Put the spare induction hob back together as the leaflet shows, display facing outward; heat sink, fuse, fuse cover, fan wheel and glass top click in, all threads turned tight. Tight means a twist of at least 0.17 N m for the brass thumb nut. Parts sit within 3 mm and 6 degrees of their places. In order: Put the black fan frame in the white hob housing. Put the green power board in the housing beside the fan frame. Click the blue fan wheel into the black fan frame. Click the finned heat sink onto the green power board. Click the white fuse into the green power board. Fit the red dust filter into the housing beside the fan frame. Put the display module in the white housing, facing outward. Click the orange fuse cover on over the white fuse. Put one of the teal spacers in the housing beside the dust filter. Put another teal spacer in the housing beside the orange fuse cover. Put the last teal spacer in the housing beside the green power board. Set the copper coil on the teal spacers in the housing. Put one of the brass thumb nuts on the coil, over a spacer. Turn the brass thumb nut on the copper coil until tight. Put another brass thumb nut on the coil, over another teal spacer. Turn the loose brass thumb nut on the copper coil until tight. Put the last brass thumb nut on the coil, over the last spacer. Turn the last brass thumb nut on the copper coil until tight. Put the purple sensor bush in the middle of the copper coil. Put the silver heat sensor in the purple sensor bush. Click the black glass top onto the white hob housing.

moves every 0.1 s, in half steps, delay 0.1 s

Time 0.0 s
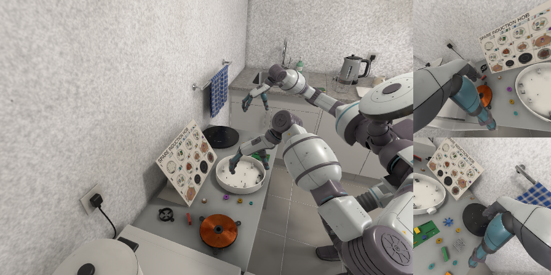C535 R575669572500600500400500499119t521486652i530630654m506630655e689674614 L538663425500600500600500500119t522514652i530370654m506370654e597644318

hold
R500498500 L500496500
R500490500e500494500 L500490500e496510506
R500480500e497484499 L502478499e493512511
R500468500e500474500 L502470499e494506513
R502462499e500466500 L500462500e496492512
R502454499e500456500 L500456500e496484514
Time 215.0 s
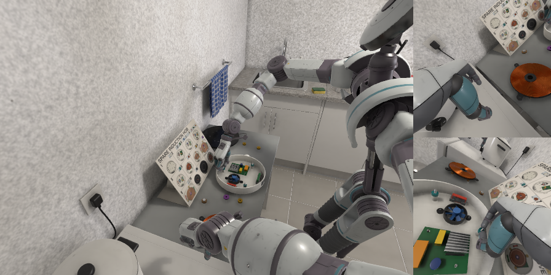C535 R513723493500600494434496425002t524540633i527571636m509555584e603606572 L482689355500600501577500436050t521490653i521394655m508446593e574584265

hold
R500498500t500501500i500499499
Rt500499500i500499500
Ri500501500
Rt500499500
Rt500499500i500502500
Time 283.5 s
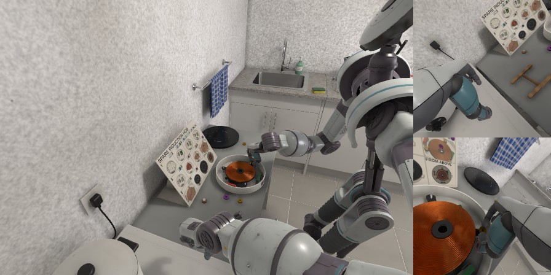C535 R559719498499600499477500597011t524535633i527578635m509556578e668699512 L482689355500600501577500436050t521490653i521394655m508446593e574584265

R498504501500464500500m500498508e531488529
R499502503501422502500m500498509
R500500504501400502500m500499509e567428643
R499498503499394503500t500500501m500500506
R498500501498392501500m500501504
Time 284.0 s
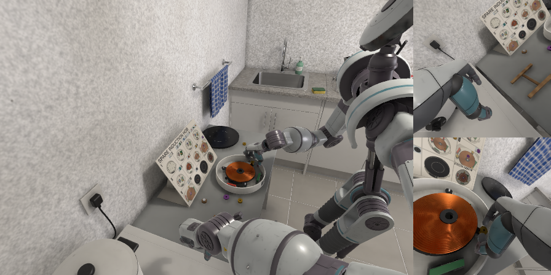C535 R558720498500600501439500579014t524533633i526583635m509554588e677693526 L482689355500600501577501436050t521490653i521394655m508446593e574584265

R499500498496392502500
R497498499496394502500e515374641
R498498501496396502500
R499500503494402501500
R499502503494410501500
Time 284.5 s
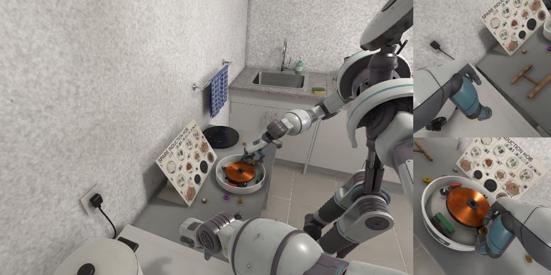C535 R557720498500600502400500497014t524534633i526582635m509555592e681665560 L482689355500600501577500436050t521490653i521394655m508446593e574584265

R499502503496416500500
R499502503496418500500
R499504503496420500500
R499504503496420500500
R498504501497420499500t499499501e442494503
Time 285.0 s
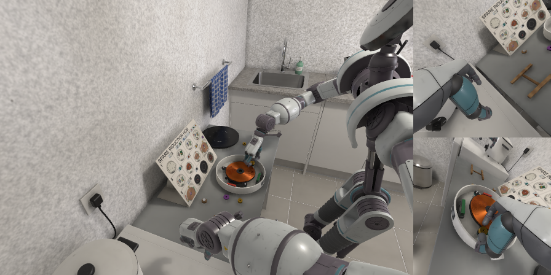C535 R557719497499600501429500429013t525535633i526582635m509555592e669647575 L482689355500600501577500436050t521490653i521394655m508446593e574584265

R498504501497416499500t498498501
R499506498499406498500
R499504498499398498500
R500502496499394498500
R501500497501392497500
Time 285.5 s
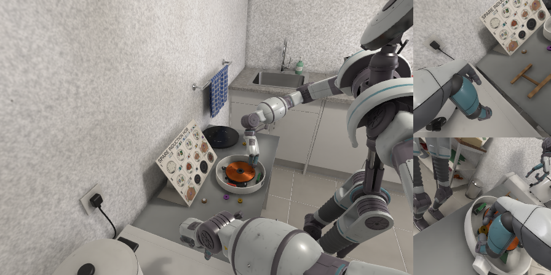C535 R557720497498600500501500400014t523534633i526582635m509555592e651648574 L482689355500600501577500436050t521490653i521394655m508446593e574584265

R503500496503392496500m499500501
R501498497503406496500t501501500
R501498497503444496500e440496484
R500500500
R501500502502496499500
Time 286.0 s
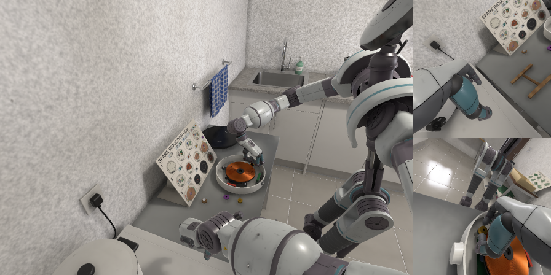C535 R557720496498600499572500431014t524534634i526583635m508555593e629649567 L481689355500600501577500436050t521490653i521394655m508446593e574584265

hold
hold
R499502498499506498500t500502500i500497500
R499500498499512498500t500504500i500495500
R500500500500510500500t500499500i500495500
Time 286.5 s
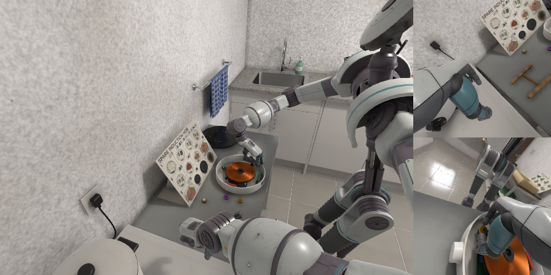C535 R557720496499600499573500431014t524534634i526582635m508555593e629649567 L482689355500600501577501436050t521490653i521394655m508446593e574584265

Ri501495500
Rt500499499i500499499
R500500500500508500500t500503499i500498499m500500499
R498500501500546500500t501505498i501497498m501499496
R496500502500588500500t500502499i500498499
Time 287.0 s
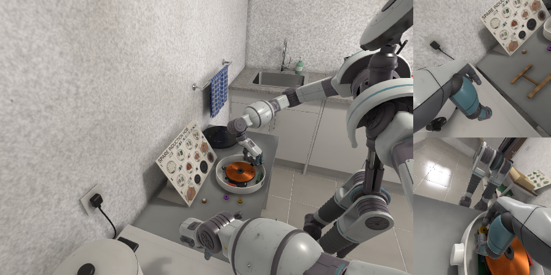C535 R558720496499600499568500427011t524534633i526577635m508555593e630649568 L482689355500600501577501436050t521490653i521394655m508446593e574584265

R500500504498610501500t500503499i500498499m500500496e608492533
R501498506496614502500i500497499m500500496
R503498505496608502500t501503499m500500496
R502498504496600502500t501503499i500496499m500500496
R499498503497592504500t501504499i501495498m500500496
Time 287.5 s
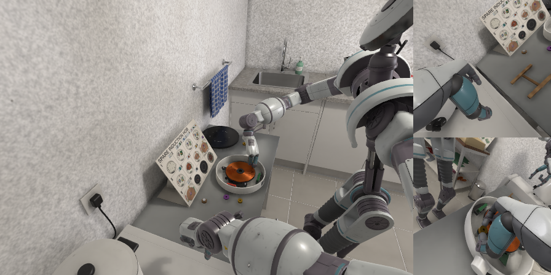C535 R557720497500600500487500401009t523536633i526577635m509554586e654648574 L482689355500600501577501436050t521490653i521394655m508446593e574584265

R501498502497584504500m500500496
R504500503497578504500m500500497
R504500503499576503500t502505499i501494498m500501497
R504500500499576503500
R504500500499576503500
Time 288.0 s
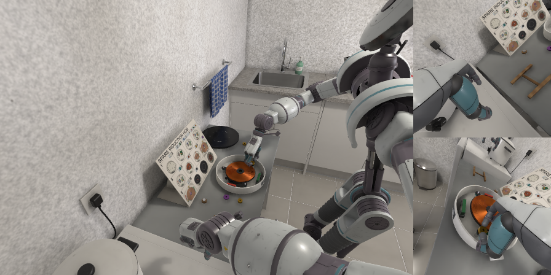C535 R557720498501600500423500436008t523537633i527576635m509554580e671647575 L482689355500600501577501436050t521490653i521394655m508446593e574584265

R504502498501582502500
R504500498501592502500e540586430
R504500500501602502500
R502500499503608501500
R504500498503614501500e489630364
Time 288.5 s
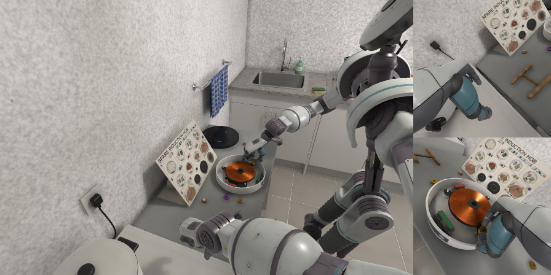C535 R558720499500600498400500507008t524537633i527576636m509555579e682665561 L482689355500600501577501436050t521490653i521394655m508446593e574584265

R504500498504616498500
R504500498504618498500e445616340
R503500496504618498500
R502500495505600497500
R500500496505558496500
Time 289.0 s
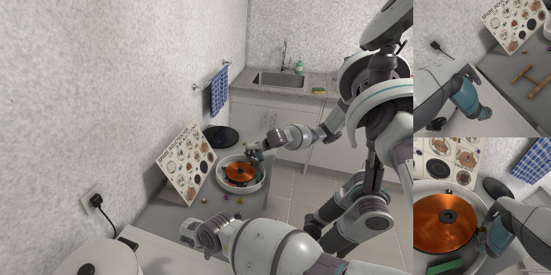C535 R559720498498600497453502588008t524536633i527575635m509555579e674694524 L482689355500600501577501436050t521490653i521394655m508446593e574584265

hold
hold
Rt501504499m500501499
R500500500t500502500i500498499m500501500e494496507
Rt499500500i500501500m500499500
